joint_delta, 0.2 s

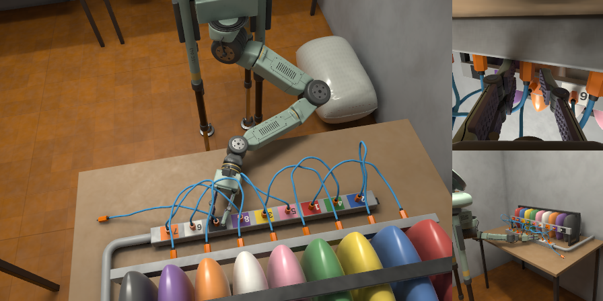R joints -64 67 105 128 16 -43 99, 797 -138 66, 91 -41 -10, 41 91 -2, 30. Torso joints 600. Base. Camera 1200 -120 1078, -53 4 -85, 16 99 -5

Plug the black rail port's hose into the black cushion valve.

R454502520551500491512500 T501 B500500500
